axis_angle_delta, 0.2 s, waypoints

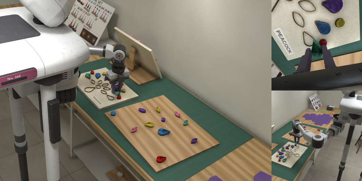R 635 134 871, 1 0 -100, 99 -14 1, 27. Base. Camera -296 -977 1843, 58 60 -55, 77 -63 11

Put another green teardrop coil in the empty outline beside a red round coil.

position: -1.5 1.4 -0.6; rotation: 0.02 0.04 1.00 11.0; gripper: 2.3
base: 0.0 0.0 0.0
